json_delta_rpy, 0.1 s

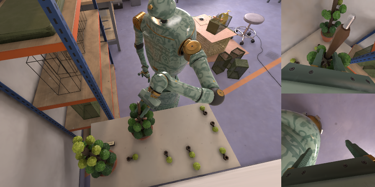R 27 -284 341, 0 1 -100, -1 -100 -1, 110. L 575 305 1033, 74 1 -67, 1 -100 0, 31. Base. Camera 760 583 1715, -33 -45 -83, -76 65 -5

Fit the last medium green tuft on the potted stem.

{"left": {"grip": 0.36}}
